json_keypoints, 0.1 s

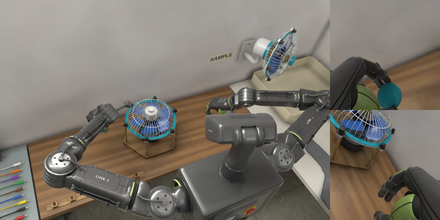R 395 -214 174, 0 0 -100, 87 50 0, 24, tips 15 27 124, 24 66 125, 6 66 125, -10 40 66, -22 39 60. L 542 275 168, 1 1 -100, -97 -26 -1, 40, tips 15 -18 124, 24 -73 125, 6 -74 125, -10 -42 56, -22 -42 51. Base. Camera -281 403 1222, 58 -31 -76, -41 -91 6
{"right": {"points": [395.1, -213.3, 293.7, 376.2, -224.5, 173.7, 413.9, -202.7, 173.6], "thumb": [14.7, 27.3, 123.9], "index": [23.7, 65.7, 125.1], "middle": [6.3, 65.8, 125.0], "ring": [-9.7, 39.9, 65.9], "little": [-21.6, 39.2, 59.7]}, "left": {"points": [541.1, 274.2, 288.2, 512.7, 267.4, 168.0, 571.1, 282.8, 168.5], "thumb": [14.7, -18.2, 124.2], "index": [24.1, -73.5, 125.2], "middle": [5.9, -73.6, 124.9], "ring": [-10.1, -42.2, 56.3], "little": [-21.9, -41.8, 51.1]}, "base": [0.0, 0.0, 0.000]}

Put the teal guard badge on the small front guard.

{"right": {"points": [394.9, -213.3, 293.7, 376.1, -224.3, 173.7, 413.6, -202.7, 173.7], "thumb": [15.5, 26.7, 124.1], "index": [23.7, 65.9, 125.1], "middle": [6.3, 65.9, 124.5], "ring": [-9.7, 39.7, 65.8], "little": [-21.5, 39.2, 59.8]}, "left": {"points": [537.4, 215.5, 313.7, 515.5, 210.3, 193.6, 559.8, 221.9, 193.8], "thumb": [16.0, -38.0, 120.3], "index": [22.6, -62.4, 123.1], "middle": [5.8, -64.9, 122.3], "ring": [-10.2, -42.3, 56.0], "little": [-21.5, -41.8, 51.1]}, "base": [0.0, -0.1, 0.000]}
